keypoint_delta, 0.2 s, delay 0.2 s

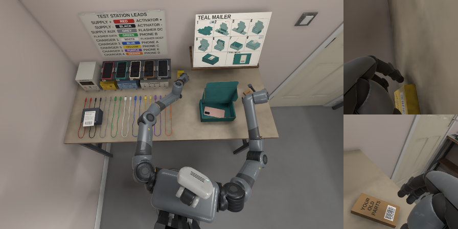R 543 993 571, -10 96 25, 90 -2 43, 82, tips 17 -3 124, 28 96 125, 6 96 125, -17 96 121. L 37 1100 813, -34 65 68, -86 9 -51, 58, tips 17 4 124, 28 -96 125, 6 -44 75, -13 -40 67. Base. Camera 1940, -3 91 41, 100 3 0

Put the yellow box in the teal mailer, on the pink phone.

R500500500504500502496500498t500500500i500499500m500500500r500500500 L500500500507500505491502496t500494500i499509500m500500501r500500500 B500500500
